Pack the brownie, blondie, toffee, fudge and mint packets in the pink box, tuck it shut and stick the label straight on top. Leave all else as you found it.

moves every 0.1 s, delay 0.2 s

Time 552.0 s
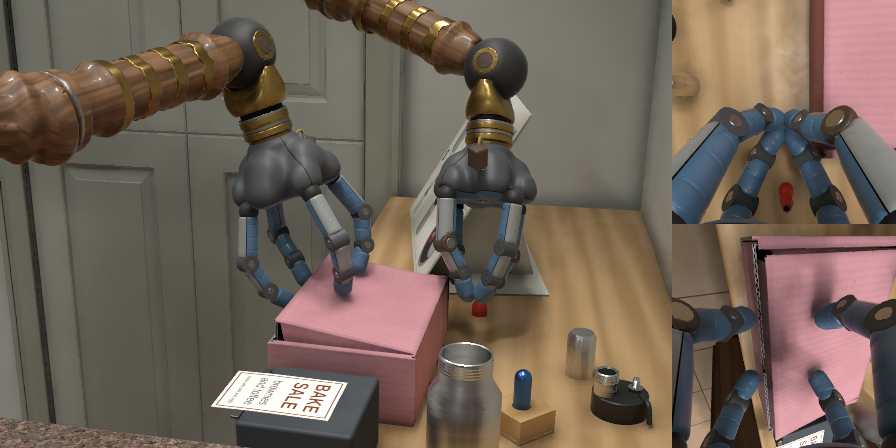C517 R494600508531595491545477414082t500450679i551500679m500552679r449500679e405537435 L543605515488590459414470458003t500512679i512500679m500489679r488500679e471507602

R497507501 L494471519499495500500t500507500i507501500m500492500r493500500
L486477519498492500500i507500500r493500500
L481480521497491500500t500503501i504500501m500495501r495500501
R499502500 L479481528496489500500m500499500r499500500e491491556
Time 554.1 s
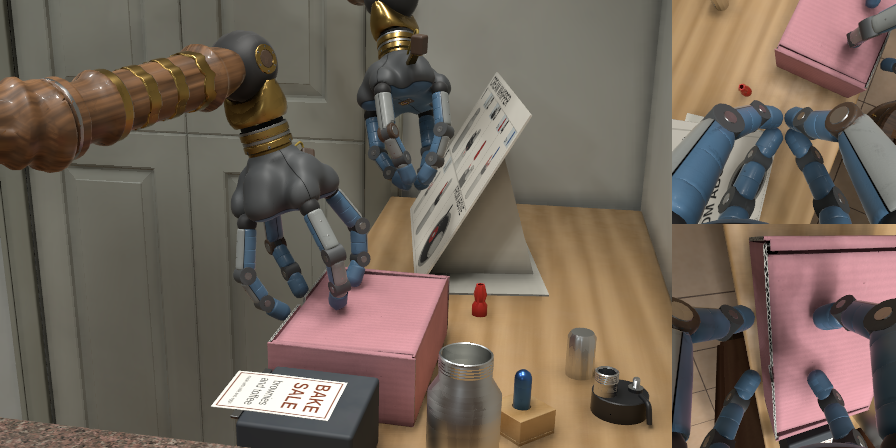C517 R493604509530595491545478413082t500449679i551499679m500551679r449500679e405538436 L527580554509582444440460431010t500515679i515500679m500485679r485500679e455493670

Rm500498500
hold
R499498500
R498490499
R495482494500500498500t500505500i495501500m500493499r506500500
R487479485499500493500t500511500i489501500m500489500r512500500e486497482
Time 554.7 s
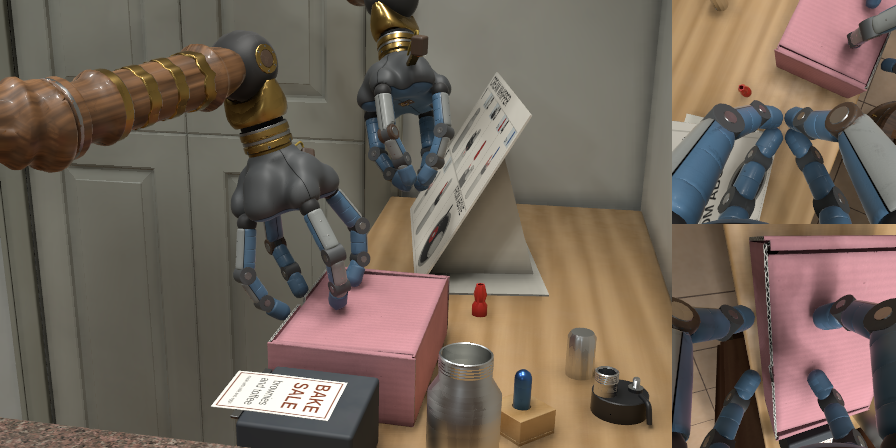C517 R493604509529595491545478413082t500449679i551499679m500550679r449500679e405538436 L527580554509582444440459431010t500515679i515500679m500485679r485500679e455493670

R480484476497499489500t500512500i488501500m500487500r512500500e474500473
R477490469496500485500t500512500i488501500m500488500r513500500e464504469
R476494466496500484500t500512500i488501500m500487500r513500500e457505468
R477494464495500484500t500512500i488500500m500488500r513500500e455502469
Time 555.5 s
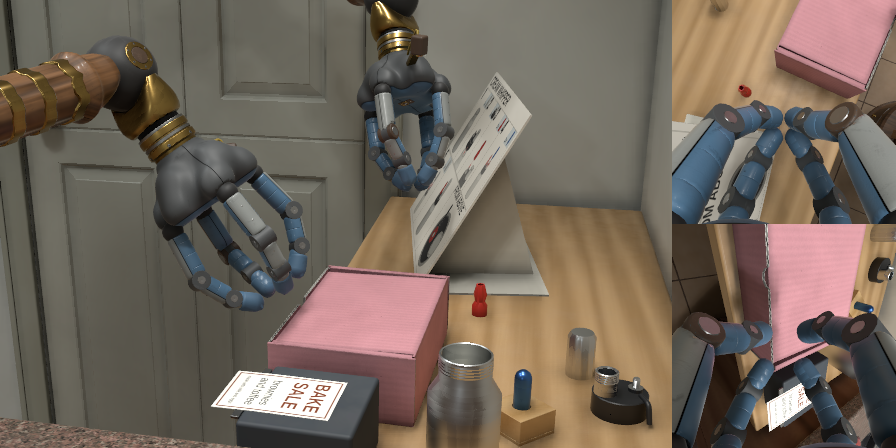C517 R480593487560578484534457417036t500472679i529500679m500527679r472500679e377538413 L527580554509582444440460431010t500515679i515500679m500485679r485500679e455493670

R481496462495500483500t500501500i498500500m500499500r502500500e452491479
R482496461495500484500t500503499i495500498m500496498r504500498e452491482
R483496463496500485500t500505498i493500497m500494497r506500497e454491487
R485496465496500485500t500499501i501500501m500502501r498500501e457493491
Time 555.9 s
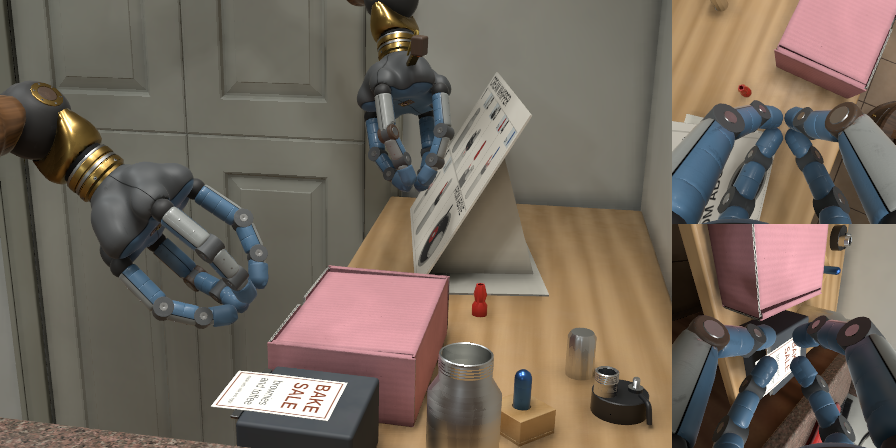C517 R472590470578559479522443421027t500476678i524500678m500522678r478500678e355535402 L527580554509582444440459431010t500515679i515500679m500485679r485500679e455493670

R488497472497500488500t500498501e466495495
R491498480497500491500e477497497
R495498488498500494500i502500501e487499499
R498499496e495501500
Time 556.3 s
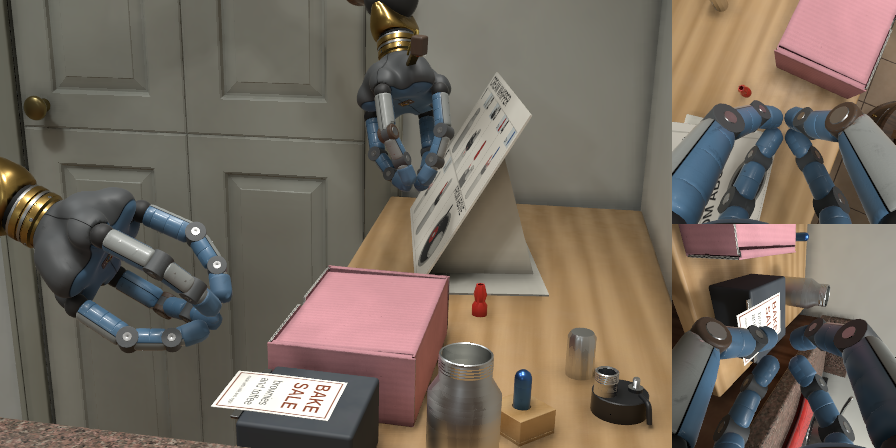C517 R466588455588540477509436424026t500476678i523500678m500522678r478500678e336531398 L527580554509582444440460431010t500515679i515500679m500485679r485500679e455493670

R499500499
hold
hold
R500506500
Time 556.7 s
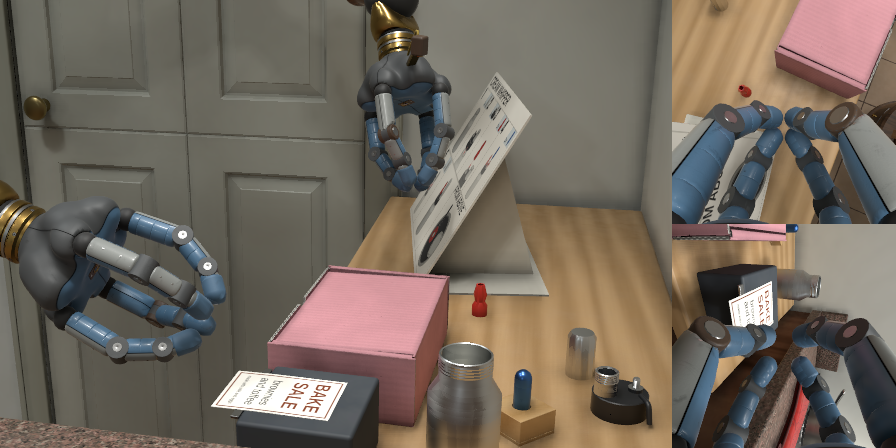C517 R465588452590535476506434425030t500475679i525500679m500524679r476500679e332531398 L527580554509582444440460431010t500515679i515500679m500485679r485500679e455493670

R501515500
R501522500
R502524500499500499500
R502522500e505511508
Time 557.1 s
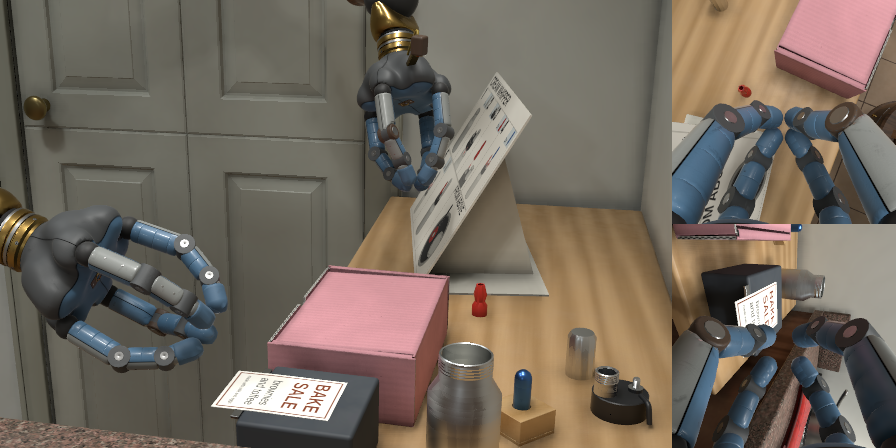C517 R466591452590536476506434425030t500475679i525500679m500524679r476500679e332533399 L527580554509582444440460431010t500515679i515500679m500485679r485500679e455493670

R503519500e506508506
R504515499e506506505
R505513498e506506505
R507508497e507504503
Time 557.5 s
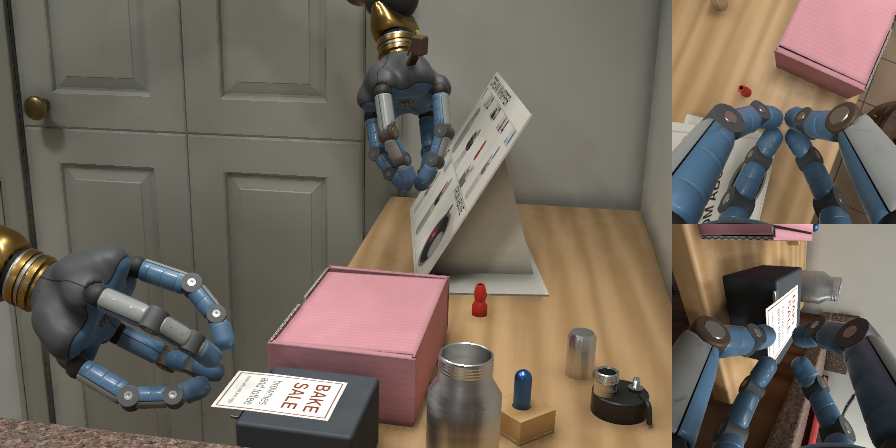C517 R467601452591534476505433426030t500475679i525500679m500524679r476500679e333538403 L527580554509582444440460431010t500515679i515500679m500485679r485500679e455493670

R508504497e508502502
R508501498e509501501
R507500498t500503500i497500500m500497500r503500500e508502501
R504500499t500505500i495500500m500495500r505500500e505502501
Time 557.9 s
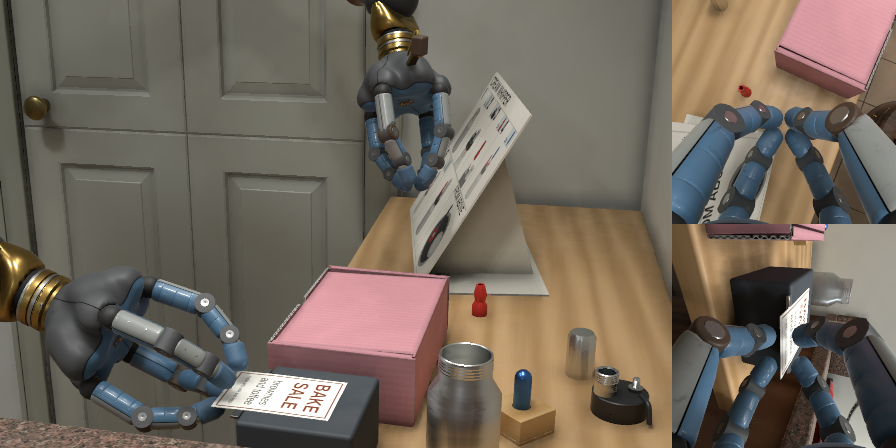C517 R470605451591534476505433426030t500475679i525500679m500524679r476500679e335539404 L527580554509582444440460431010t500515679i515500679m500485679r485500679e455493670

R500501500i495500500e503501501
R499501500t500505500i494500500m500495500r505500500e502501501
R499501500t500505500i494500500m500495500r505500500e502501501
R499500500t500505500i494500500m500495500r505500500e502500501
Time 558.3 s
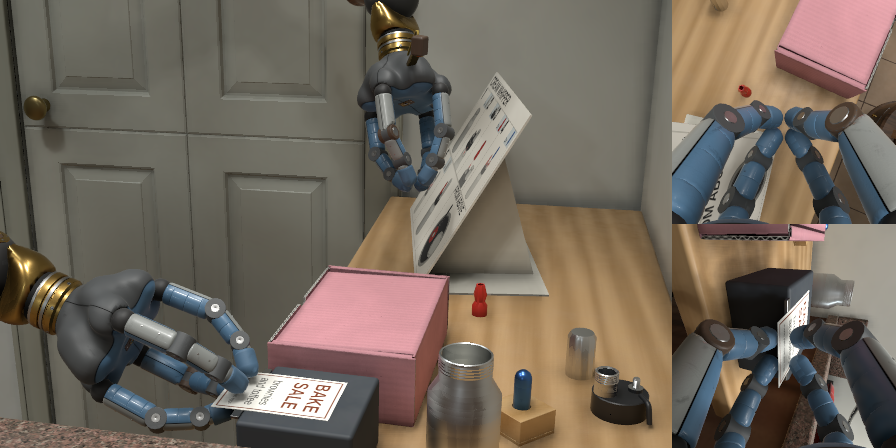C517 R473606450591535476505433426022t500480679i521500679m500521679r479500679e337540404 L527580554509582444440460431010t500515679i515500679m500485679r485500679e455493670

Rt500505500i494500500m500494500r506500500e502500500
R498498500t500505500i494500500m500494500r506500500 L499499500
R498497500t500505500i499500499m500494500r506500500
Rt500501500m500500499r506500499
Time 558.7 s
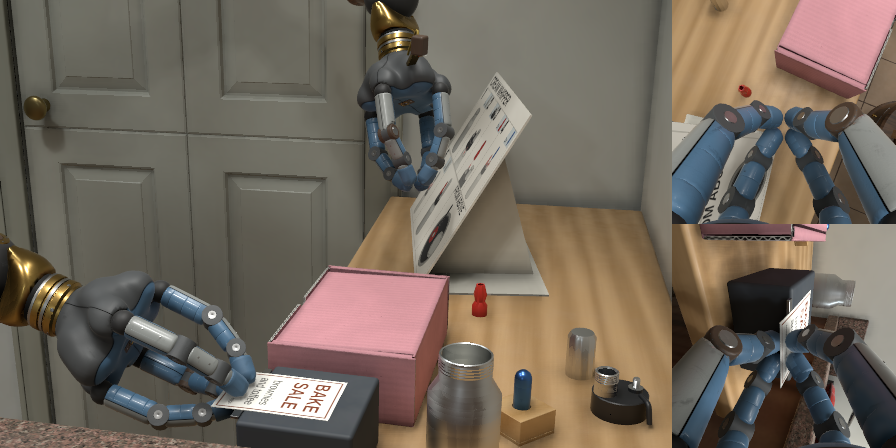C517 R473606450591535476505433426011t500485679i515500680m500516679r485500679e337540405 L527580554509582444440460431010t500515679i515500679m500485679r485500679e455493670

R499498500t500503498i493500497m500495497r505500497
Rt500506495i487500494m499489493r510500493
R499497501t500510494i482500491m499484491r515500490
Rt500510494m500484491r516500490
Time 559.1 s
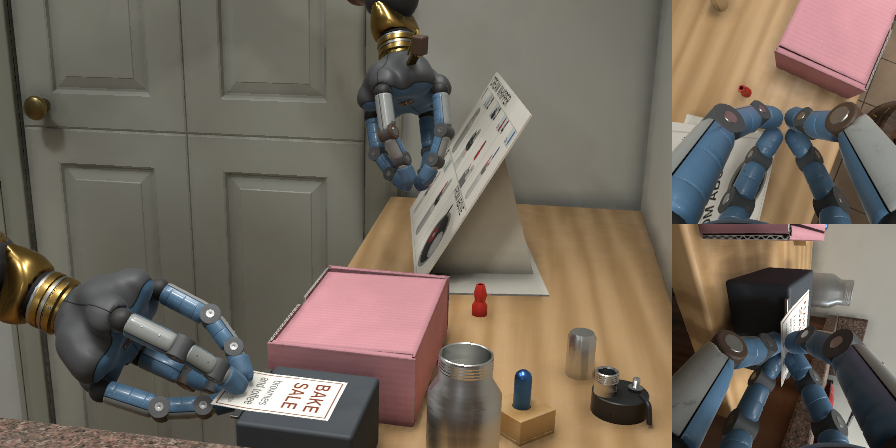C517 R472606450591535476505433426007t500487679i514500679m501514679r488500680e337540404 L527580554509582444440460431010t500515679i515500679m500485679r485500679e455493670

R498498501r515500491
R498493500i485499491
R498486501
R497481501m500486492
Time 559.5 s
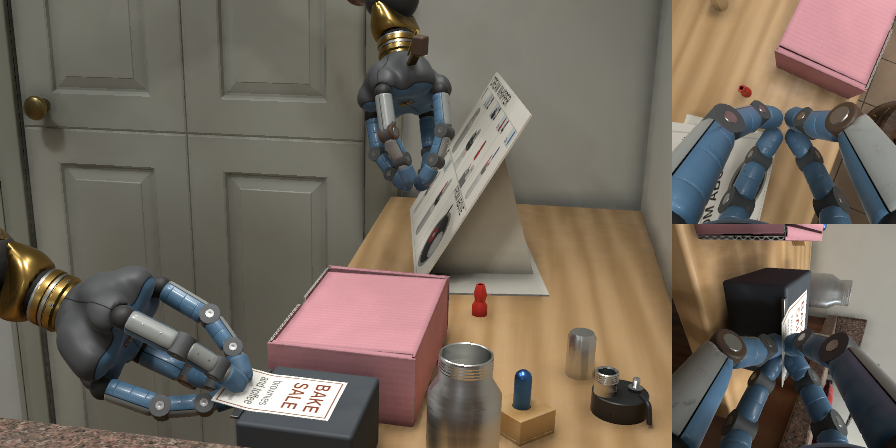C517 R473605450591535476505433426003t500489678i511501679m500512679r489500679e337540404 L527580554509582444440460431010t500515679i515500679m500485679r485500679e455493670

R496478500e502491493
R496473501e502488491
R495469502e500487491
R495472501e500489492
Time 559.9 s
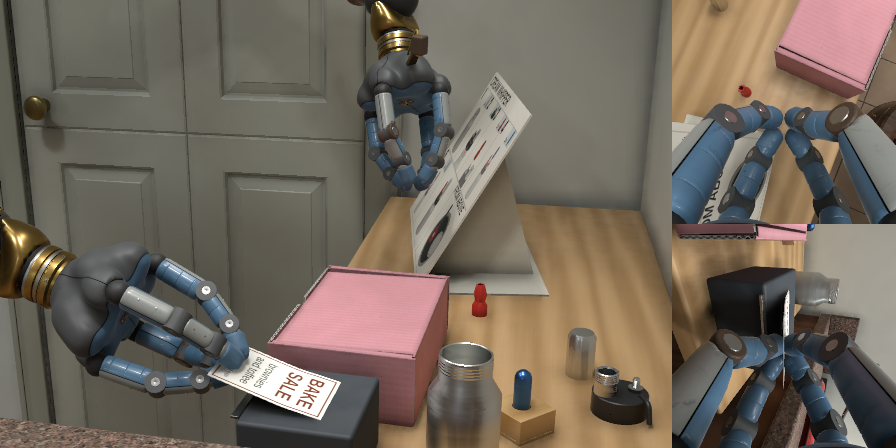C517 R472598450591535475505433426003t500489678i511500679m500511678r489500679e336536402 L527580554509582444440460431010t500515679i515500679m500485679r485500679e455493670

R496478501e501492494
R498487501500500499500e501497498
R499496501e501500500
hold
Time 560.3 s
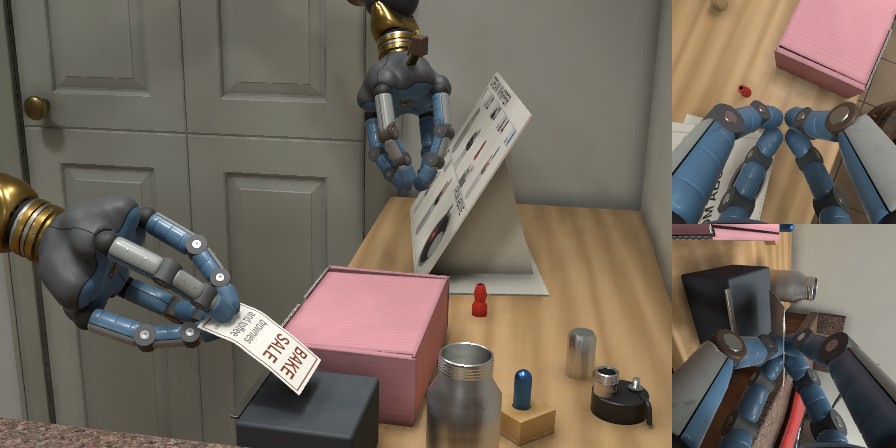C517 R470586451590535476506433426003t500489678i511500679m500511678r489500679e336531398 L527580554509582444440460431010t500515679i515500679m500485679r485500679e455493670

hold
hold
hold
R503498507t499509495i485500491r514499492
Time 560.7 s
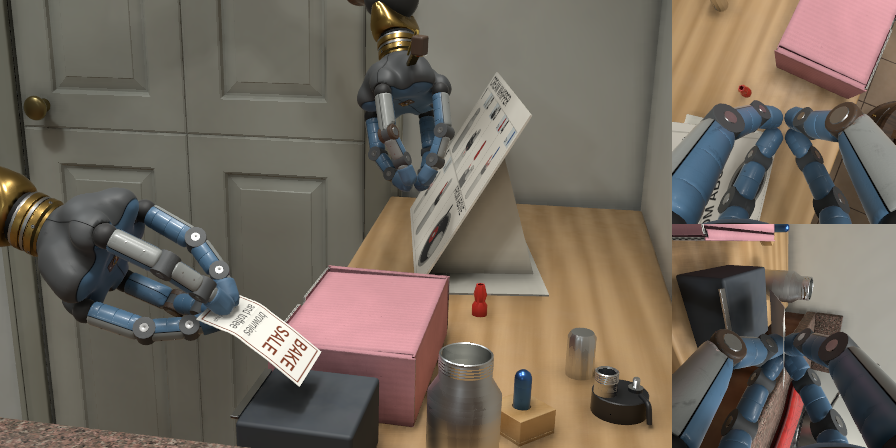C517 R470585451591534476505434425003t500489678i511500679m500511678r489500679e335531398 L527580554509582444440460431010t500515679i515500679m500485679r485500679e455493670

R508497515
R515496525500501499500e525516513
R520495532
R523495538
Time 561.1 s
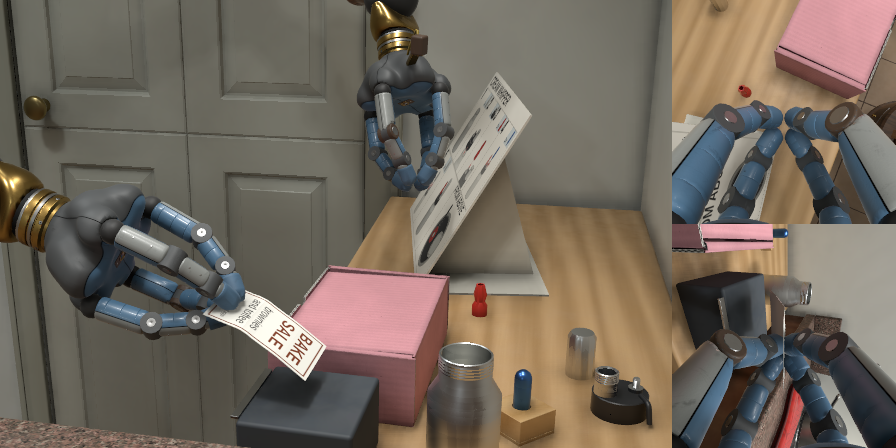C517 R472585454591534476505434425003t500489678i511500679m500511678r489500679e338533399 L527580554509582444440460431010t500515679i515500679m500485679r485500679e455493670

R524496540e536525527
R525498542e538524530
R525499542e536524533
R524501541e533523536
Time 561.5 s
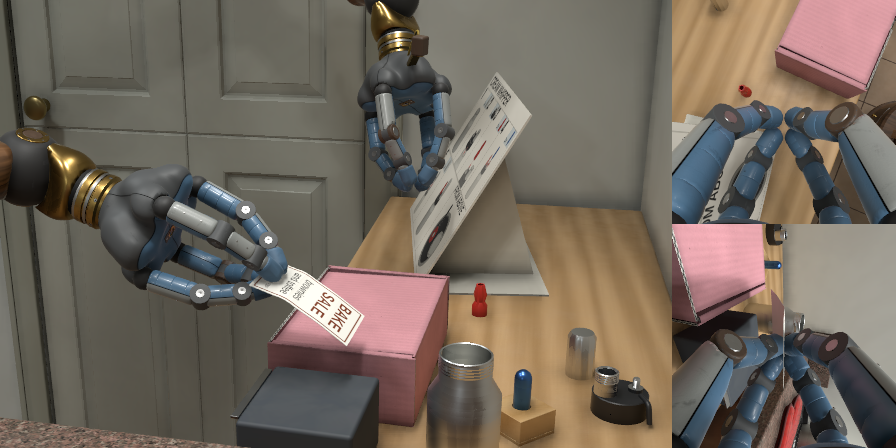C517 R482583470591534475504434425003t500489678i511500679m500511678r489500679e352543409 L527580554509582444440460431010t500515679i515500679m500485679r485500679e455493670

R524504540500501500500e532520537
R522506538t499509495i484500490r513499492e529517536
R519506533t499509495e524513532
R514504524t499509495
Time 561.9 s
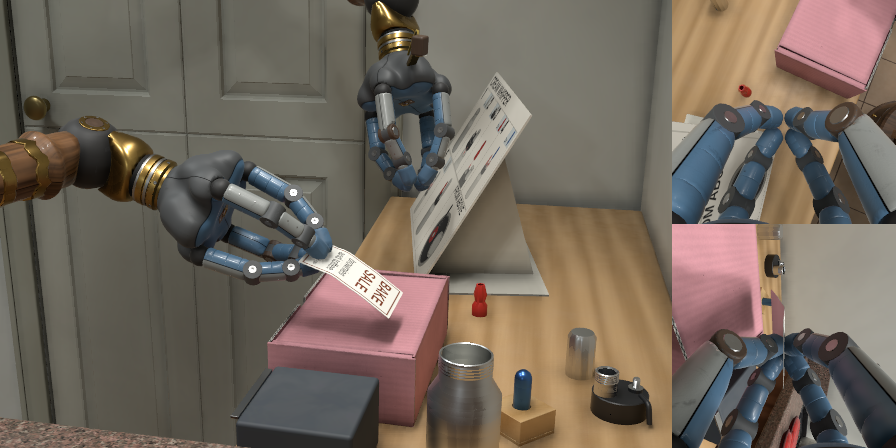C517 R494584488590534474504434425003t500489678i511500679m500511678r489500679e367553424 L527580554509582444440460431010t500515679i515500679m500485679r485500679e455493670

R509503515t499509495
R504501507t498509495
Rt498509495
R499499499t498509495
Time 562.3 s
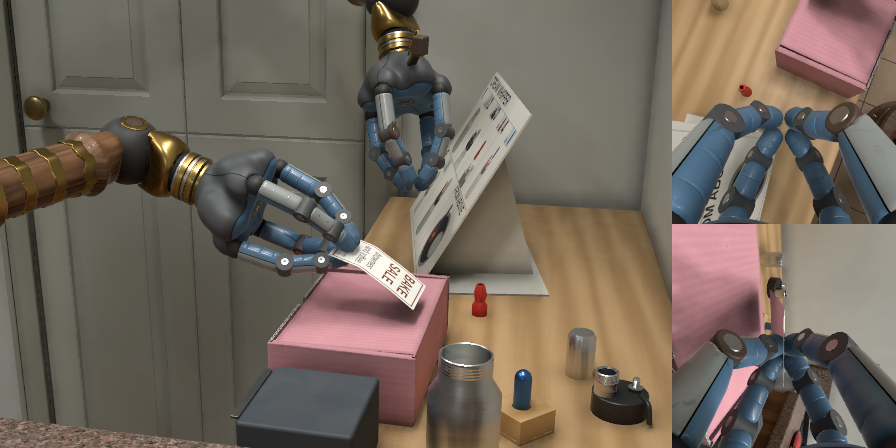C517 R501587500590534473503433425002t500489678i511500678m500511678r489500679e374558436 L527580554509582444440460431010t500515679i515500679m500485679r485500679e455493670

Rt498509495
R499500499t498509495r513498493 L499499498
R499504499t498509495 L498501492
R499509499500499501500t498509495 L497502483
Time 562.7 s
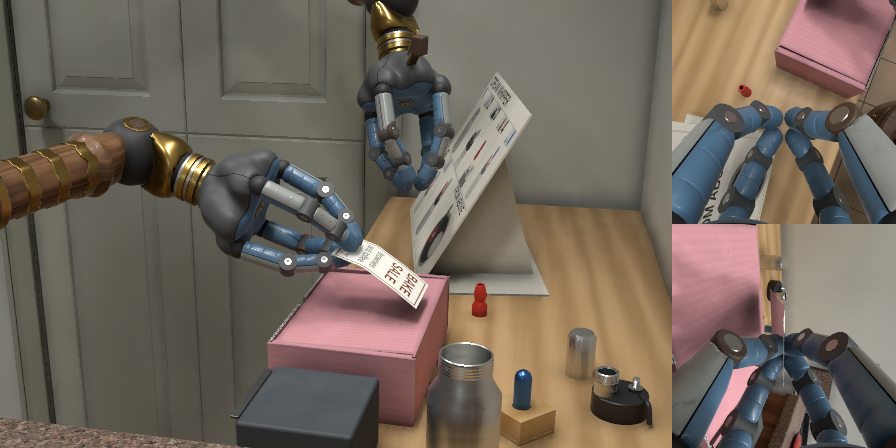C517 R502587500590534474503433425002t500489678i511500678m500511678r489500679e375558436 L527580554509582444440460431010t500515679i515500679m500485679r485500679e455493670

R498511499t498509495 L495505471
R495511499t498509495 L494507462e515504474
R493512500t498509495 L493508456e517503469
R492511501t498509495 L494508454e517505465
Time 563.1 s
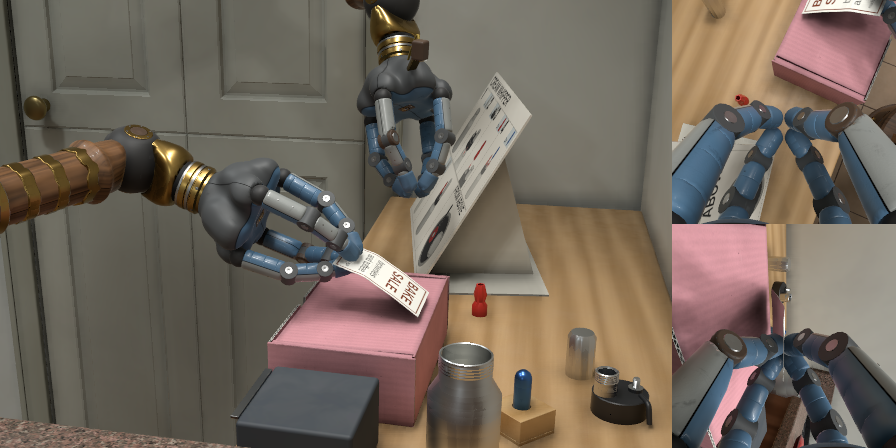C517 R502590500590535475505433426002t500489678i511500678m500511678r489500679e374558436 L526581547509582444440459431010t500515679i515500679m500485679r485500679e458494666

R492510502t498509494 L493509453e516506463
R493509502t498509494 L492508453e515506462
R496504500t498509494 L493508453e513507461
Rt498509495 L493509453499500499500e511507461
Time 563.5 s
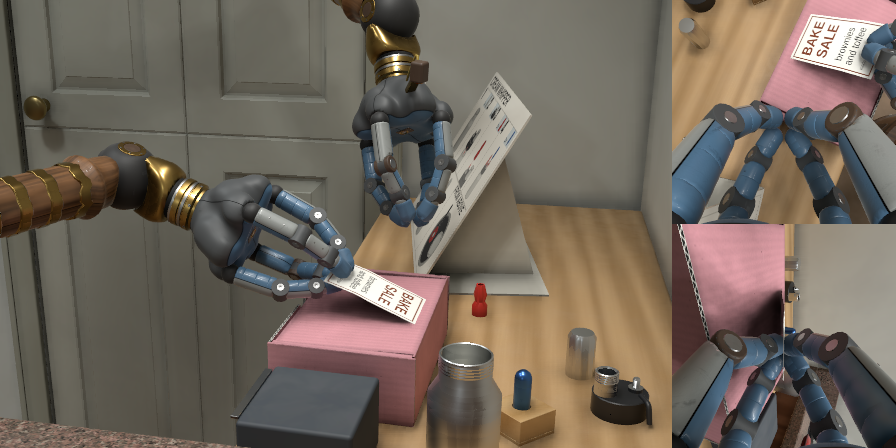C517 R499596501590535475505434425002t500489678i511500678m500511678r489500679e372560437 L524586527508582444440459431010t500515679i515500679m500485679r485500679e465496651

Rt498509495m501487492 L493510456
Rt498509495 L493511461
Rt498509495 L493514471
Rt498509495 L494517481e501510478
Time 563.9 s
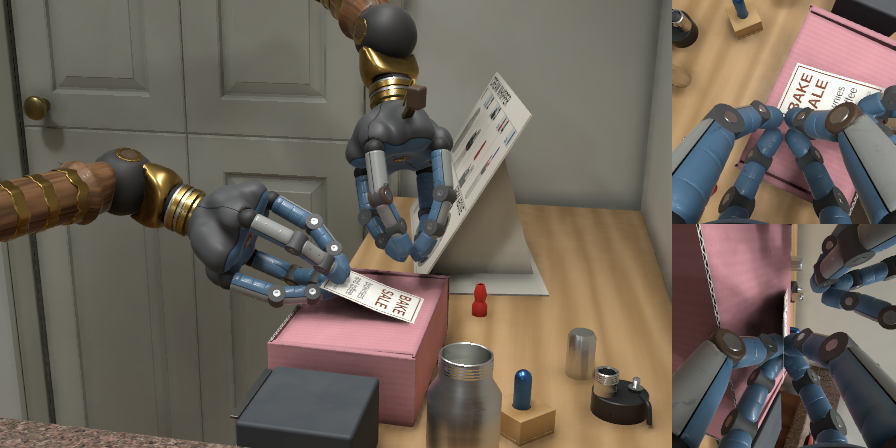C517 R498597501590535475505434425003t500489678i510500678m500511678r489499679e371560437 L521590506508582443439459432010t500515679i515500679m500485679r485500679e470498635

Rt498509495 L495516489
Rt498509495 L496513495
Rt498509495 L497510498
Rt498509495 L499507500
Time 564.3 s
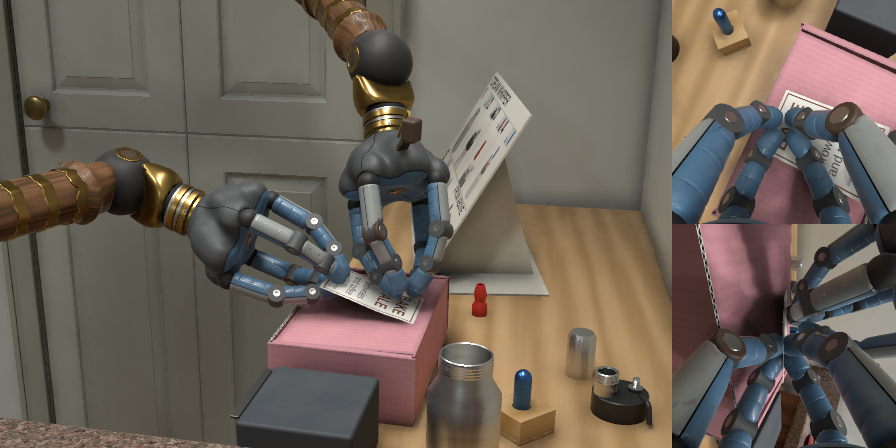C517 R498597501590535475505434425003t500489678i510500678m500511678r489500679e371560437 L519597496509582443439459432010t500515679i515500679m500485679r485500679e471503625

Rt498509495r512499493 L499505500
Rt498508496i486501492m501489494r510499495
Rt498506497i488501493m501492495r507499496 L498503500m498496502r497498502
Rt498506497 Lr496497502
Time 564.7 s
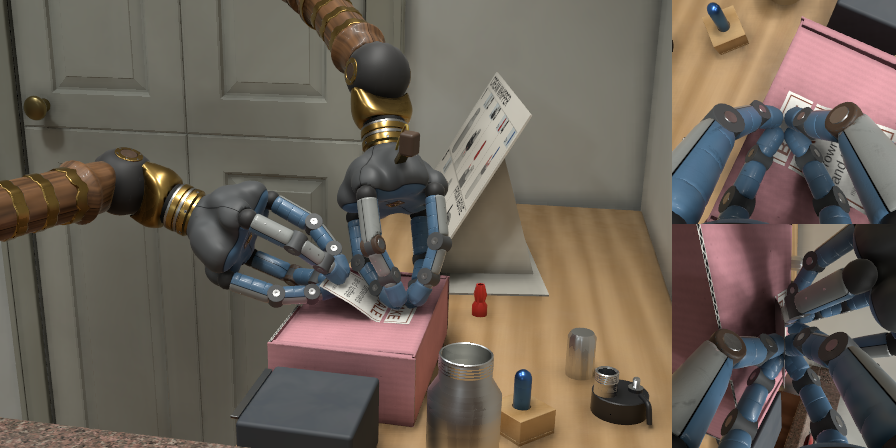C517 R498597501590535475505434425003t500489678i510500678m500511678r489499679e371560437 L519600496509582443439459432007t500515679i515500679m501488677r488502678e470505624

Rt498506496i488500493r508499495 Lm498495502
Rt498506496m500490494r509499495 Lm497495502r495497502
Rt498506496 Lm497494503r494497503
Rt498506496 Lr494496503
Rt498507497r508499496 Lm496493504r493496503
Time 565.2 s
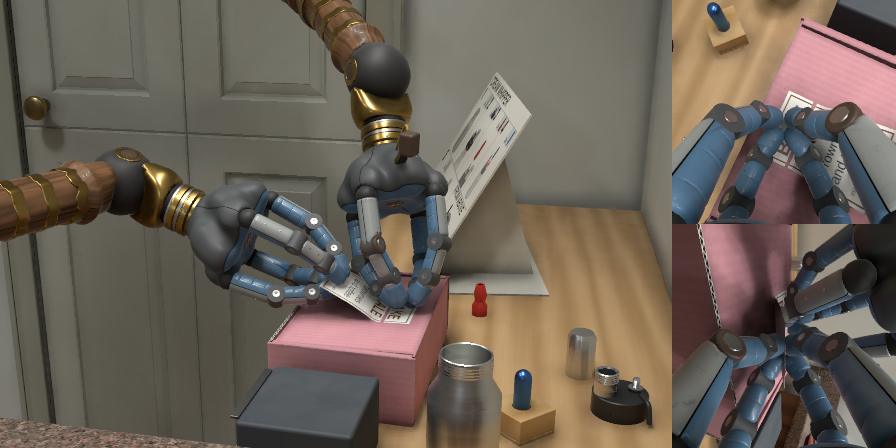C517 R498597501590535475505434425003t500489678i511500679m500511678r489499679e371560437 L519600496509582443439459432007t500515679i515500679m501488677r488501677e470505624

Rt498507497
Rt498507497 Lm496492504
Rt498506496 Lr492496504
R500499500t499503498i494500497m500495497r504499498
R500498500t500500499i499500500m500499500r501500500 Lm496491505
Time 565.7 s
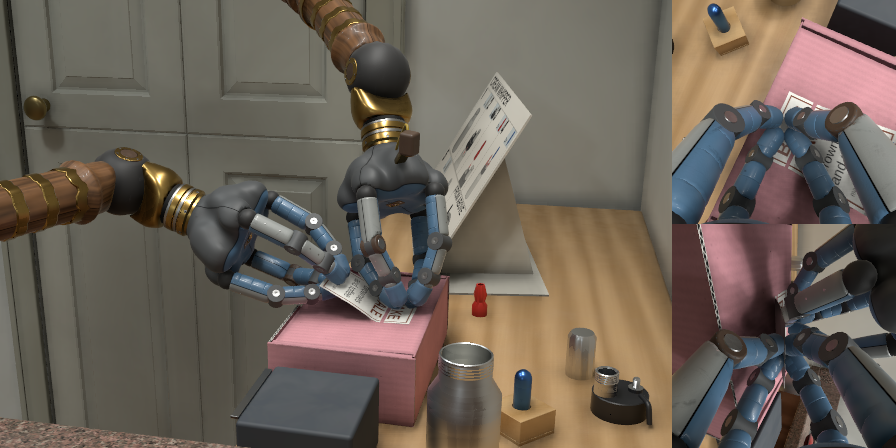C517 R498597501590535475505434425003t500489678i511500679m500511678r489500679e371560437 L519600496509582443439459432008t500515679i515500679m501487678r487501678e470505624

R500497500t500499500i501500500m500501500r499500500 Lr492495504
R501497500t500498500i502500500m500502500r498500500 Lm496491505r491495504
R501497500t500498500i502500499m500502499r497501500 Lm496490505
R500497500t500497500i503500499m500503499r496501500 Lr491495504
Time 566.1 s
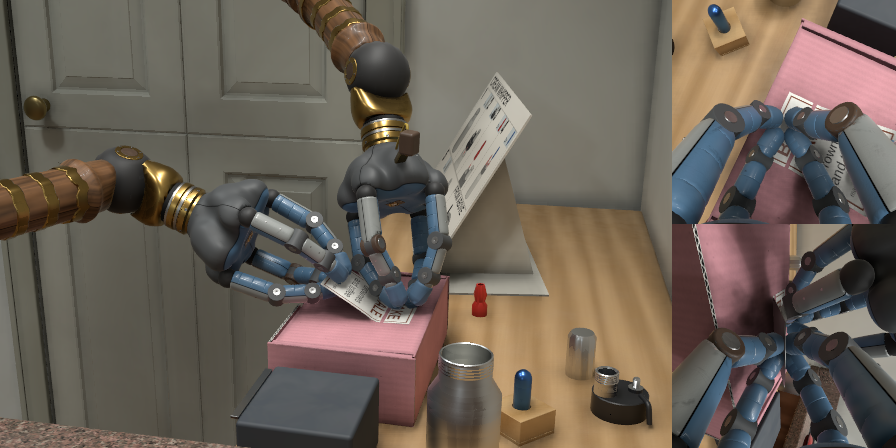C517 R498596501590535475505434425006t500487678i512500679m500513679r488499679e371560437 L519600496509582443439459432008t500515679i515500679m500487678r487501678e470505624

R500497501t500491501i509500500m500506500r490501500 Lm496489505
Rt500490501i508500500m500506501r489502500
R495498502t500489502i506500501m500505501r488502501 Lr490495504
R489496503t500490503r488505503e499500498 Lm496488505r490495505
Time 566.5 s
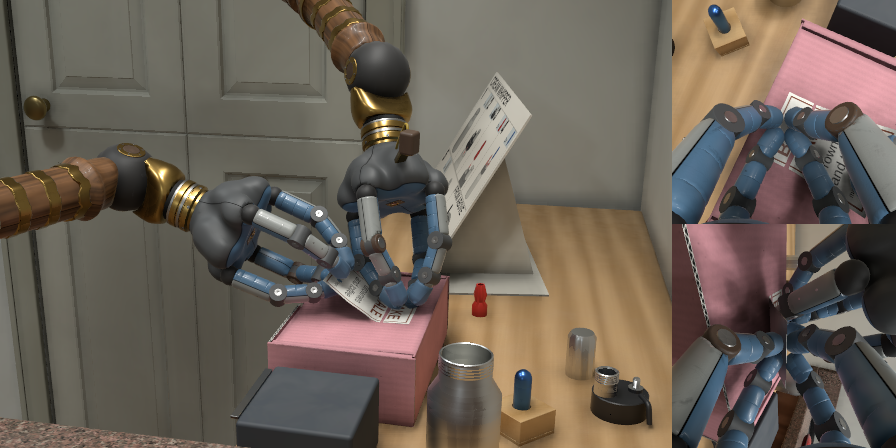C517 R499595501590535475505433425012t500485677i517500678m500517678r486497677e372560437 L519600496509582443439459432008t500515679i515500679m500487678r486500678e470505624

R484495505t500494502r492504502e497500498
R482494506500500499500t500505497i497500498m500496498r502501499e495501499
R481494508t500513494i491500495m500491495r511499495e494501499 Lm499487506
R482495507t500517493i486500493m500486493r517499493e495501499 Lm500489505r492496504
